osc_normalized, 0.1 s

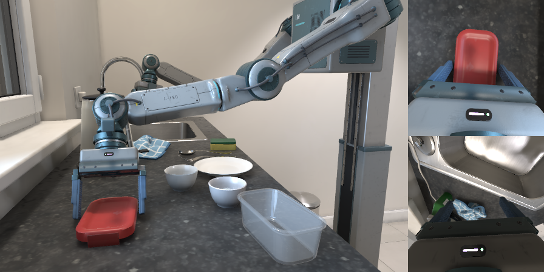R 722 -248 124, 11 32 -94, -90 -38 -23, 110. L 781 475 22, 0 54 -84, 100 0 0, 110. Camera 686 1044 279, -15 -97 -20, -99 16 -1

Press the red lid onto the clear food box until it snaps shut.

[0.000, 0.000, 0.000, 0.000, 0.000, 0.000, -1.00, 0.000, 0.000, 0.000, 0.000, 0.000, 0.000, -1.00]
